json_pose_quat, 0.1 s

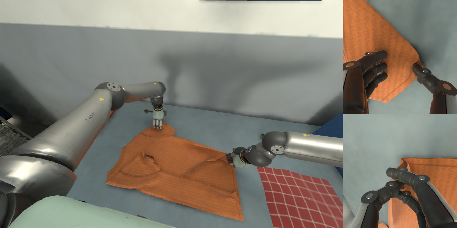R 484 -244 68, 39 1 -92, -92 -1 -39, 0, tips 0 0 142, 23 -13 140, 0 13 149, -23 -9 140. L 668 216 24, -3 -1 -100, 100 1 -3, 46, tips 0 32 145, 23 -31 147, 0 -31 147, -23 -31 147. Base. Head 12 45. Camera 136 16 692, 69 15 -71, 21 -98 0
{"right": {"position": [0.484, -0.244, 0.068], "rotation": [0.143, -0.695, 0.690, -0.139], "gripper": 0.000, "thumb": [0.000, 0.000, 0.142], "index": [0.023, -0.013, 0.140], "middle": [0.000, 0.013, 0.149], "ring": [-0.023, -0.009, 0.140]}, "left": {"position": [0.668, 0.216, 0.024], "rotation": [0.005, -0.702, -0.712, 0.014], "gripper": 0.046, "thumb": [0.000, 0.032, 0.145], "index": [0.023, -0.031, 0.147], "middle": [0.000, -0.031, 0.147], "ring": [-0.023, -0.031, 0.147]}, "base": [0.000, 0.000, 0.000], "head": [0.209, 0.784]}

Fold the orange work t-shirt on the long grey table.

{"right": {"thumb": [0.000, 0.019, 0.128], "middle": [0.000, -0.012, 0.138], "ring": [-0.023, -0.010, 0.139]}, "left": {"position": [0.667, 0.216, 0.024], "ring": [-0.023, -0.030, 0.147]}}
